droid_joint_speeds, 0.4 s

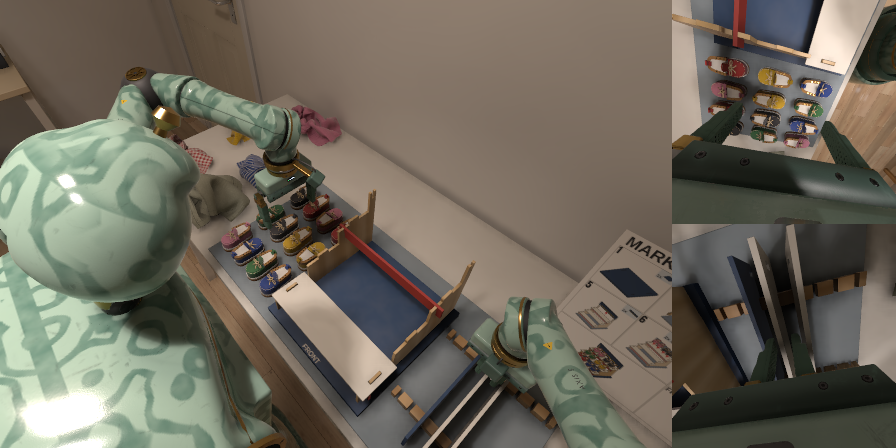R joints 106 53 -111 102 -115 86 24, 504 -287 92, 0 0 -100, -1 -100 0, 22. L joints 116 52 -100 123 132 -105 13, 424 209 210, 0 0 -100, -100 0 0, 110. Torso joints 262. Base. Camera 145 -281 799, 42 50 -76, 75 -66 -2

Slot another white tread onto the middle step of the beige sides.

[0.00, -0.01, 0.00, 0.00, 0.00, 0.00, -0.02, 1.00, 0.00, 0.00, 0.00, 0.00, 0.00, 0.00, 0.00, 0.00, 0.000, 0.000, 0.000, 0.000]
